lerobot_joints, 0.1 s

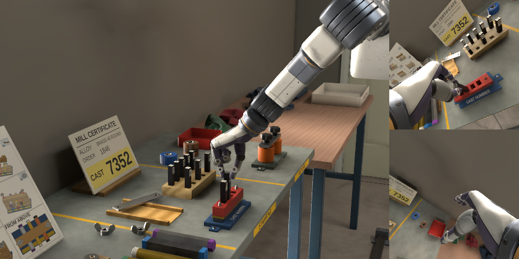R joints 119 11 -89 70 -97 87 -121, 625 8 1422, 0 0 -100, 100 0 0, 96, tips 15 -12 123, 21 106 124, 4 106 125, -13 107 122, -28 104 102. L joints 35 97 -82 126 9 -31 82, 366 422 971, 3 4 -100, -100 -1 -3, 2, tips 17 -34 124, 17 -57 126, 7 -45 63, -10 -43 56, -22 -42 50. Torso joints 857. Camera -110 1696 1460, 39 -88 -27, -91 -40 0
{"right_j1.pos": 119.1, "right_j2.pos": 11.1, "right_j3.pos": -88.7, "right_j4.pos": 70.0, "right_j5.pos": -97.2, "right_j6.pos": 87.2, "right_j7.pos": -121.0, "right_grip.pos": 100, "right_thumb_x.pos": 14.9, "right_thumb_y.pos": -12.0, "right_thumb_z.pos": 123.1, "right_index_x.pos": 21.1, "right_index_y.pos": 105.6, "right_index_z.pos": 124.2, "right_middle_x.pos": 3.9, "right_middle_y.pos": 106.3, "right_middle_z.pos": 125.3, "right_ring_x.pos": -12.6, "right_ring_y.pos": 106.7, "right_ring_z.pos": 121.6, "right_little_x.pos": -28.1, "right_little_y.pos": 104.4, "right_little_z.pos": 102.2, "left_j1.pos": 35.1, "left_j2.pos": 97.1, "left_j3.pos": -82.1, "left_j4.pos": 125.7, "left_j5.pos": 8.6, "left_j6.pos": -31.0, "left_j7.pos": 82.5, "left_grip.pos": 2, "left_thumb_x.pos": 17.3, "left_thumb_y.pos": -33.7, "left_thumb_z.pos": 124.3, "left_index_x.pos": 17.5, "left_index_y.pos": -57.2, "left_index_z.pos": 125.9, "left_middle_x.pos": 6.6, "left_middle_y.pos": -44.7, "left_middle_z.pos": 63.1, "left_ring_x.pos": -10.0, "left_ring_y.pos": -43.3, "left_ring_z.pos": 55.7, "left_little_x.pos": -21.9, "left_little_y.pos": -41.8, "left_little_z.pos": 50.5, "t1.pos": 857.1}

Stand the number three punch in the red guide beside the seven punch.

{"right_j1.pos": 119.1, "right_j2.pos": 11.1, "right_j3.pos": -88.7, "right_j4.pos": 70.1, "right_j5.pos": -97.2, "right_j6.pos": 87.2, "right_j7.pos": -120.9, "right_grip.pos": 100, "right_thumb_x.pos": 14.9, "right_thumb_y.pos": -12.0, "right_thumb_z.pos": 123.1, "right_index_x.pos": 21.1, "right_index_y.pos": 105.6, "right_index_z.pos": 124.3, "right_middle_x.pos": 3.9, "right_middle_y.pos": 106.3, "right_middle_z.pos": 125.3, "right_ring_x.pos": -12.6, "right_ring_y.pos": 106.7, "right_ring_z.pos": 121.6, "right_little_x.pos": -28.1, "right_little_y.pos": 104.3, "right_little_z.pos": 102.2, "left_j1.pos": 35.0, "left_j2.pos": 96.4, "left_j3.pos": -82.6, "left_j4.pos": 125.2, "left_j5.pos": 7.4, "left_j6.pos": -31.0, "left_j7.pos": 83.4, "left_grip.pos": 0, "left_thumb_x.pos": 19.5, "left_thumb_y.pos": -48.7, "left_thumb_z.pos": 119.2, "left_index_x.pos": 18.9, "left_index_y.pos": -42.7, "left_index_z.pos": 120.3, "left_middle_x.pos": 6.6, "left_middle_y.pos": -44.8, "left_middle_z.pos": 63.0, "left_ring_x.pos": -10.1, "left_ring_y.pos": -43.6, "left_ring_z.pos": 55.5, "left_little_x.pos": -21.5, "left_little_y.pos": -41.9, "left_little_z.pos": 50.5, "t1.pos": 857.1}
